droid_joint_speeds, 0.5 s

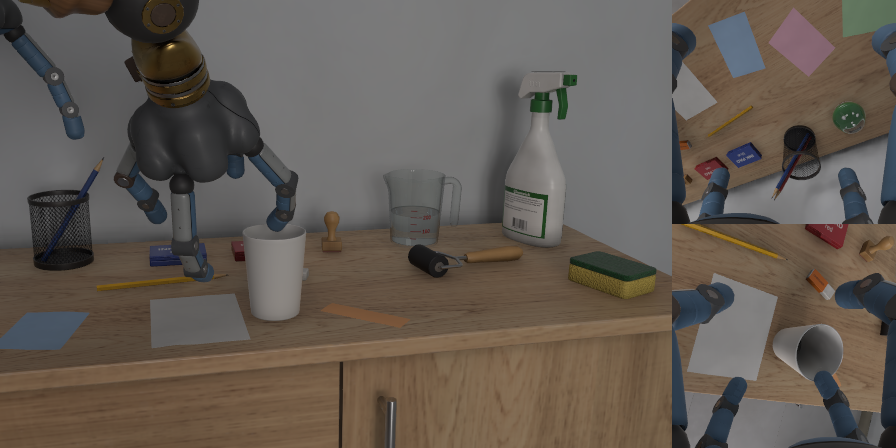R joints -92 39 115 94 -6 -54 34, 642 -28 127, 53 22 -82, 38 -92 0, 117, tips 0 -74 179, 75 0 179, 0 63 180, -75 0 179. L joints 81 27 -104 112 29 -102 3, 515 221 211, 1 -4 -100, -87 49 -2, 195, tips 0 110 179, 110 0 179, 0 -110 179, -110 0 179. Torso joints 640. Camera 25 -562 329, 82 51 -26, 53 -85 1

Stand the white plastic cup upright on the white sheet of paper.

[0.26, -0.12, -0.17, -0.18, 0.08, 0.00, -0.04, 0.33, 0.000, 0.000, 0.000, 0.000, 0.000, 0.000, 0.000, 0.018, -0.003, 0.000, 0.000, 0.000, 0.01, 0.00, 0.00, 0.00, 0.00, 0.00, 0.00, 0.00, 0.000, 0.000, 0.000, 0.000, 0.000, 0.000, 0.000, 0.000, 0.000, 0.000, 0.000, 0.000, 0.000]
